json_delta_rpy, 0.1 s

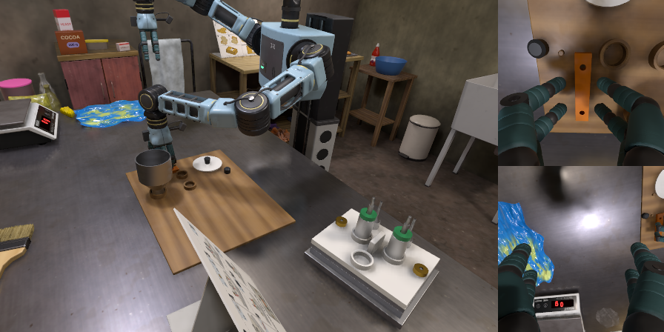R 526 -170 334, 0 0 -100, 0 100 0, 112, tips 19 -66 131, 19 66 131, -19 66 131, -19 -66 131. L 549 150 53, 0 0 -100, -23 97 0, 35, tips 19 26 131, 19 -25 131, -19 -26 131, -19 25 131. Base. Camera 587 1038 578, -31 -79 -53, -94 34 4

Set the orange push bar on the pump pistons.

{"left": {"position": {"x": -0.1, "y": -0.3, "z": -3.8}}}
